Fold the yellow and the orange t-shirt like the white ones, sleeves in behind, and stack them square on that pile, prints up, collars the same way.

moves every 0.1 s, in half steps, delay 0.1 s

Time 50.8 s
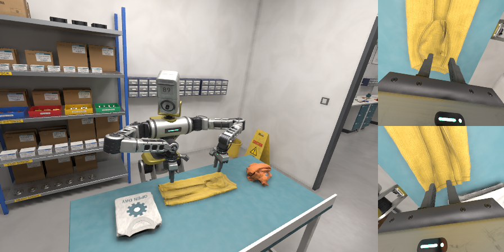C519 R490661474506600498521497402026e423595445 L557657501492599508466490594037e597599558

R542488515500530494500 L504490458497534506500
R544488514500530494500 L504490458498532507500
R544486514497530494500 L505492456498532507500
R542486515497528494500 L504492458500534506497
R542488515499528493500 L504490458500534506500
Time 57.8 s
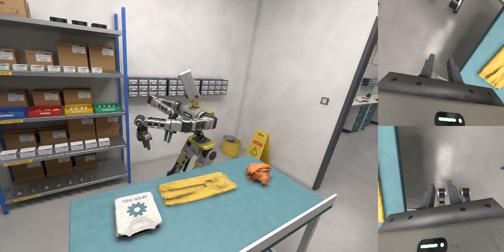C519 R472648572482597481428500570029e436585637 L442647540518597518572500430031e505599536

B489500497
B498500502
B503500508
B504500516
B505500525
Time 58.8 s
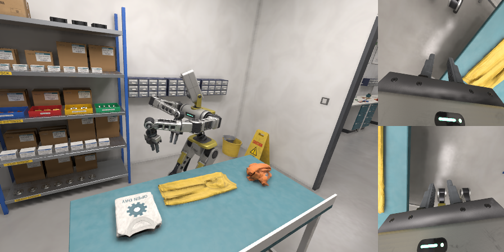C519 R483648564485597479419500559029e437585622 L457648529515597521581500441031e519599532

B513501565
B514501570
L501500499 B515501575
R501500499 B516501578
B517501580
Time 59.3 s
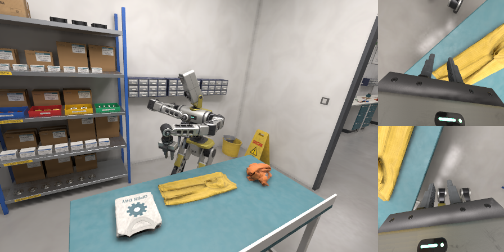C519 R502648546491597476406500534029e443585586 L488648505509597524594500466031e549599526

B517501581
B517501581
B517501581
B516501580
B516502578
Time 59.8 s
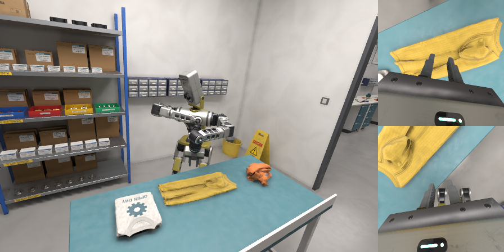C519 R527648534499597475400500503029e458585554 L526648491501597526600500497031e578599530

B516502575
B515501571
L499500501 B513500567
B512500562
B512501556
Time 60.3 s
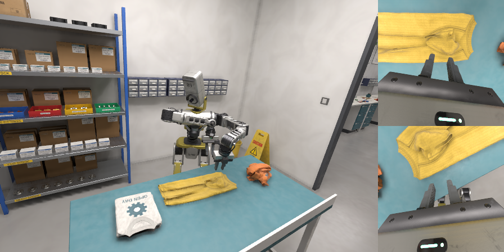C519 R552648531506597475403500476029e480585532 L563648489494597525597500524031e602599540

B511501549
B509500542
R499500501 B507500535
L497500500 B505500528
L499500499 B504500519
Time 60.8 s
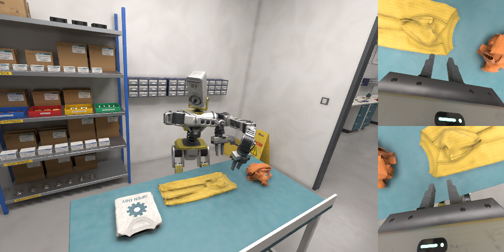C519 R566648532510597476408500461029e492585522 L583648492490597524592500539031e612599547

R499500499 B502500511
L497500500
hold
hold
hold
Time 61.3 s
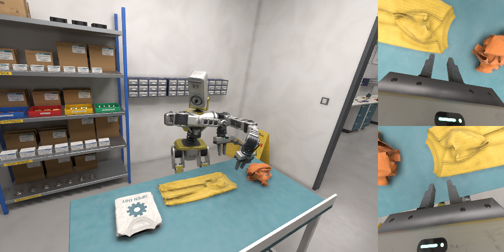C519 R569648532511597477409500458029e496585520 L588648493489597523590500543031e615599549

hold
R503528497501500504503 L500528503496500501500
R506556494504500507500 L498556504491500503500
R509568492505502509500 L500570503491500503500
R507568490504502507500 L500568503490500501503
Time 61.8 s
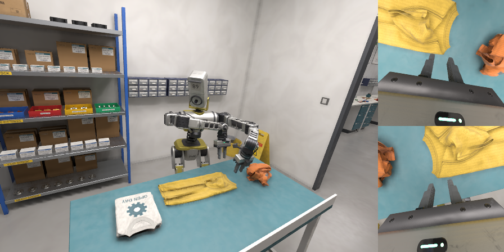C519 R570657531506598479409497458032e499591520 L588657494488597519590503542031e619604551

R507566493504500507500 L498566504490500501500
R507566493505500509500 L498566504490500501500e520522512
R507566493504500510503e525534506 L498566504490502501500e518524513
R507564493504502507500e527532508 L498564504491500503500e517530515
R504556496 L500558503494500503500
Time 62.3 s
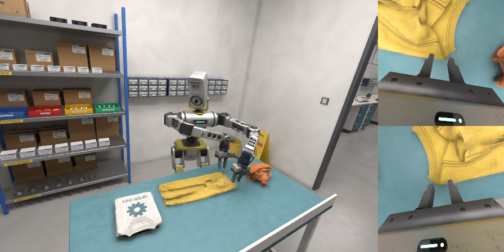C519 R572674529499599483409492458035e505600520 L587674495487599511591507541034e623611554

R501550499501500501500 L500550500
R500532500 L500530500
R500516500 L500516500
R500508500 L500510500
R500508500499500499497 L499510501
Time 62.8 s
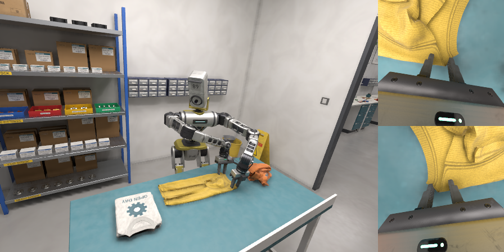C519 R572684529498599484409491459035e507606521 L587683495486599509591509541034e624616555

R499506499499500499509 L499506499
R496504498500500500494 L496504498500500500492
R494504497 L496504498
R494504497500500500490 L496504498500500500492
R494504497 L496504498
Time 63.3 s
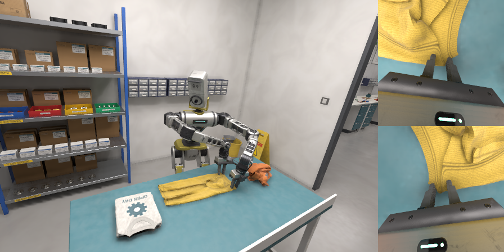C519 R571684528498599483409491459024e506606521 L586684495486599509591509541021e623617554

R494504497500500500493 L496504498501500499497
R493504496 L494504497
R494504497501500501496 L494504497500500500493
R494504497 L494504497
R494506497 L496504498
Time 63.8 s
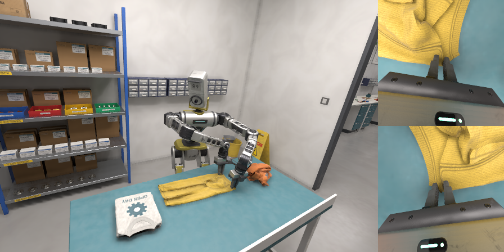C519 R570684528498599484409491459014e506606520 L585684494486599508591509541012e622617554

hold
R496504498
R496504498500500500495 L500504500501500501497
hold
L499504499501500499500
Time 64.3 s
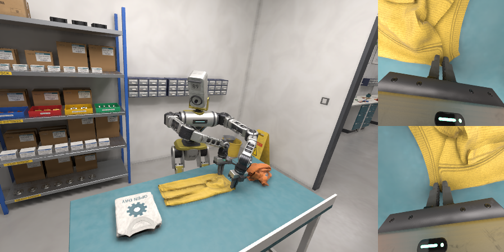C519 R570684528498599483409491458009e505606520 L585684494486599509591509541009e622617554

R497506500500500500497 L499506499501500499497
hold
L501506501500500500504
L501506501500500500495
hold
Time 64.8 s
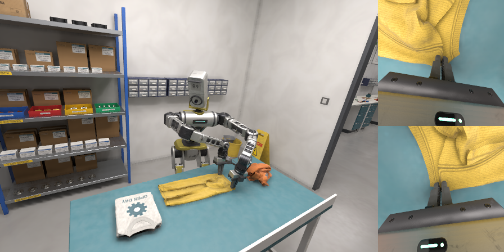C519 R570684528498599483409491459006e505606520 L584684494486599509591509541002e621617553

R500506500501500501490
hold
hold
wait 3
R496488498 L496488498
R490470496 L492470497
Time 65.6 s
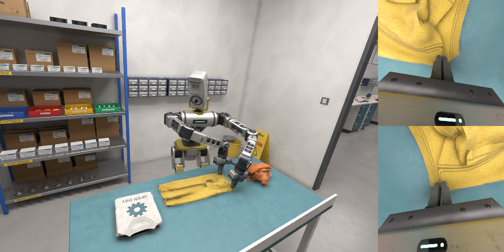C519 R569684528498599483409491459005e504605520 L584684494486599509591509541002e621617553

R489458494 L489456494
R489454497e482466495 L489452494e494472494
R489452497 L490452496e496472496
R489454494 L490456496e494474494
R494474497e489492497 L492472497e496486496
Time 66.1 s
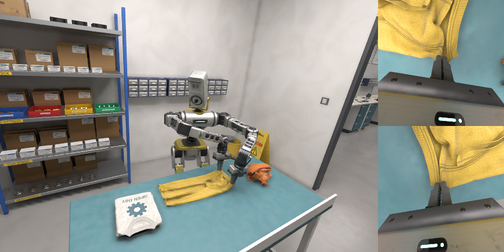C519 R566672526498599483409491459005e500598519 L582672492486599509591509541002e620610552

R499492499e497492500
hold
hold
R500500500
hold
hold
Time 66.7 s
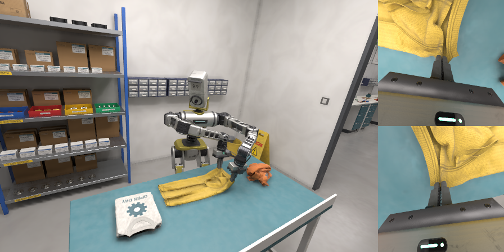C519 R566670526498599484409491459005e500597519 L581670492486599509591509541002e620610552

hold
R486482494499500501500 L487482495500500503500
R473464490498500504500 L473464490497500506500
R466456488497500506500 L466454485497500506500
R466456488498500507500 L468454487497500506500
R469450488497498508500 L473450490497498508500
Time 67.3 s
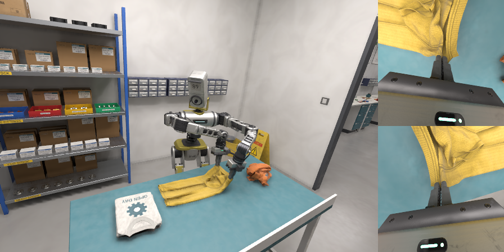C519 R561663524495598482410488459005e495593518 L576663490483598508590512541002e618608550

R472442488496494510500 L478444491496496510500
R475440491496494510500 L480440494496494510500e501472504
R473440490496494510500e486462508 L479440495496494510500e500470503
R473440490496494510500e487460510 L479440492496494510500
R473440490496494510500 L479438492496494510500
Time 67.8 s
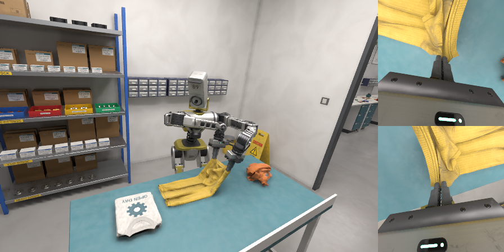C519 R553646521487597477413478455005e489581520 L569646488474597503587522545002e616600550

R472442491496494510500 L480440494496494510500
R473440490494494511500 L479440492496494510500
R472440488494494511500 L479440492494494511500
R472438488496494510500e484464515 L480440494493494510500
R472440491496494510500e484450527 L480440494494494508500
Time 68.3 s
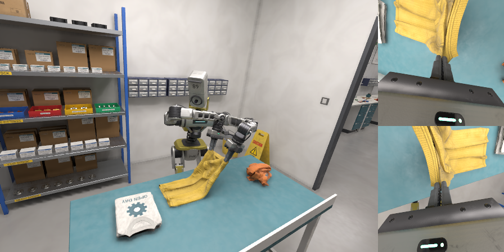C519 R546631518481594472418469452004e485575522 L564631486466594497582531548002e615596550

R473440490494494511500e485446531 L479440492494494508500
R473440490493494510500e484446535 L479440492496494510500
R473440490494494508500e482450534 L479440492496494510500
R473440490494494508500e484452538 L480440494494494508500
R472440488494494511500e485448545 L480440494493494510500
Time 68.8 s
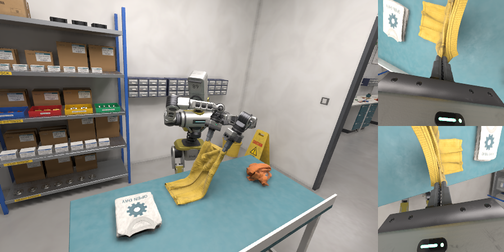C519 R538614515475591466424460449004e480561530 L558615484459591490576540551002e612589550

R472440488494494511500e485454545 L480440494493494510500
R473442490494494508500e485460542 L480442494494492508500
R478452494496494507500e486468538 L483452497496492507500
R482460495496494504500e487478527 L489460500496494504500
R485466495496494504500 L493466501496494504500
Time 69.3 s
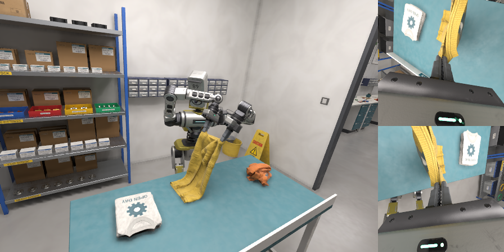C519 R531599512470587460431451447004e476549541 L553599483453586482569549553002e608583551

R486470497497494506500 L491468503497494503500
R492480500 L496482501500496503500
L497494500
hold
hold
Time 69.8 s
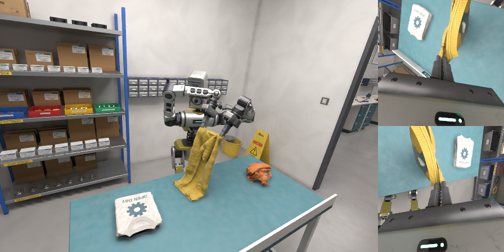C519 R528592512469585457434448445004e474547544 L551593483451585479566551555002e607580551

hold
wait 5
R500498500 L500498500
R500490500e499488501 L500488500e503484503
R500476500e499474501 L500474500e504470504
R500462500e497462500 L501462501e503460503
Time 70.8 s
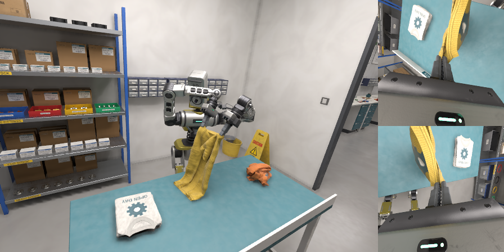C519 R528590512469585457434448445004e474545544 L551590483451585479566551555002e607577552

R500452500e499458501 L501454499e499456501
R500446500e497456503 L501446499e494452500
R500452500e499456501 L500452500e497456500
R500456500e499458501 L500456500e500458500
R500460500500500500500e499458501 L500460500e503460500
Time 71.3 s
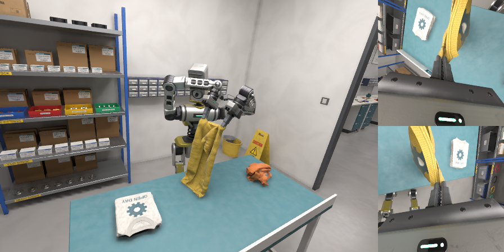C519 R528577512469585457434448445004e474533544 L552577483451585479566551555002e606564552

R500458500e497458500 L500458500e501458501
R500458500e497458500 L500458500e501458501
R500460500e500458500 L500460500e503460500
R500460500e500458500 L500460500e503460500
R500460500e499458499 L500460500e503460500
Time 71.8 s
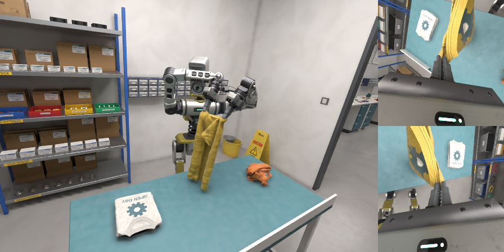C519 R528566512469585457434448445004e474523544 L551566483451585479566551555002e607555552

R500468500e499460499 L500468500e507464502
R500482500e499472499 L500482500e507476502
Le503492500
hold
hold
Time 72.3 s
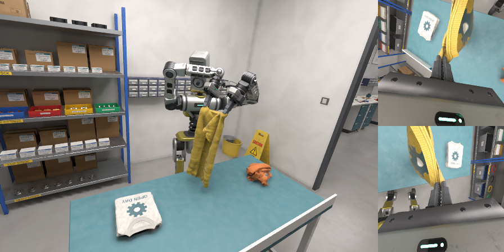C519 R528561512469585457434448445004e474515544 L552561483451585479566551555002e608547552

hold
L500498500
hold
hold
hold
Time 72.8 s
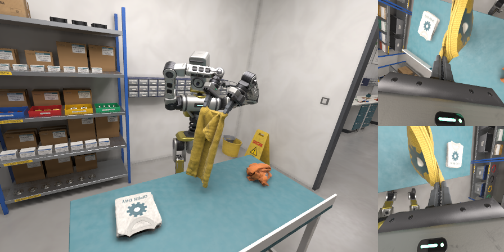C519 R528561512469585457434448445004e474515544 L552561483451585479566551555002e607547552

hold
hold
hold
R499486501499496501500 L503486503499496501500
R500470503497492503500 L507470507497492503500
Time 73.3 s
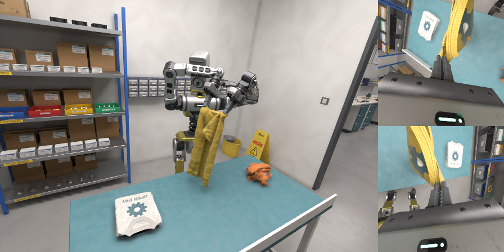C519 R528560512469585457435448445004e474515544 L552560483451585479565552555002e608547552

R498464504497490503500 L508462511496490504500
R500466503496490504500 L508466511496490504500
R497478500497486503500 L511480514497486503500
R497492500498482504500 L515492516499482501500
R497496500497480503500 L517496517499480501500
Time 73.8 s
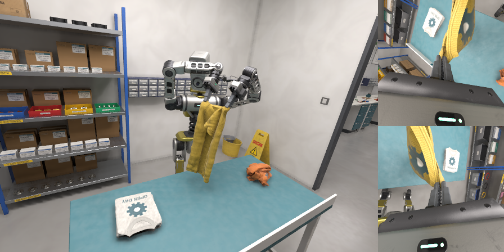C519 R528553512472583452442445440004e472514546 L554553487452583471558555560002e612545555

R500496500499478501500 L515496519499480501500
R499496499499478501500 L514496520499480501500
R499498499499480501500 L514496520499480501500
R499498499499480501500e480500502 L514496520499478501500
R500498497499480501500 L514498520499478501500
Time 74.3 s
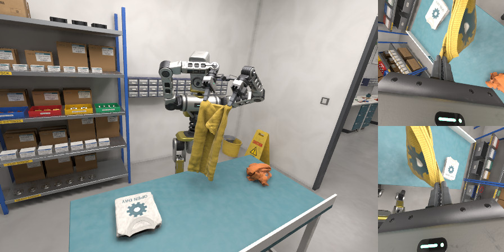C519 R528552512482581445457443430004e466515545 L559552492458581459543557570002e622544562

R500496497499480501500 L515498522499480501500e525488529
R501496499497480503500 L514496520499480501500e521488527
R501496499496480501500 L512496521499480501500
R501496499497480500500 L512496521497480500500
R502496496499480501500 L511496520497480500500
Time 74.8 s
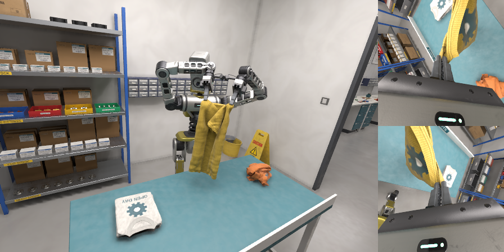C519 R528551511492580440472441424004e460516545 L562551498466580450528559576002e628541569

R502498496499478501500 L511496520499480501500
R503498497499478501500 L511498523499480501500
R504496496497480500500 L511496523497480500500
R504496496497480500500 L509496521497480500500
R504496496497480500500 L509496521499480501500
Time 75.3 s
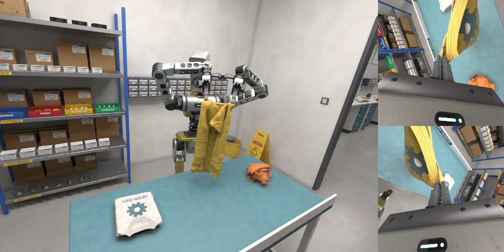C519 R529550510503579438486439422004e456518543 L565550504475579443514561578002e630539573

R504496496497480500500 L508498523499480501500
R506498497499480501500e483506500 L508498523497478500500
R506498497499480501500 L507496521497478500500
R506496497497478500500 L507496521499480499500e498480518
R507496496497478500500 L507496521499480499500
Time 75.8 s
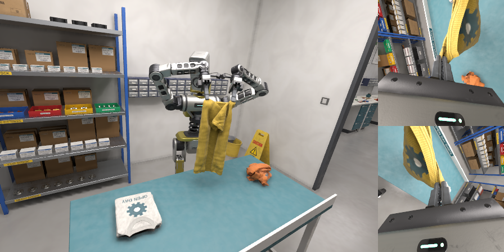C519 R530550509516577439504437422004e451521542 L567549510488577437497563578002e631535578

R507496496497480500500 L505496523497480500500
R510496496497480500500 L505498523497480500500
R509496495497480500500 L505498520499480499500
R504498496497486500500 L503498514500486500500
R502500496500492500500 L500498508500490500500
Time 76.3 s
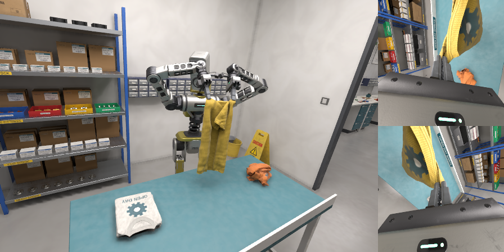C519 R532549508526576441516436425004e448524540 L568549515499576435484564575002e630532581

R502500496500492500500 L498500504500492500500
R502500496500494500500 L498500504500494500500
R500500497500496500500
hold
hold
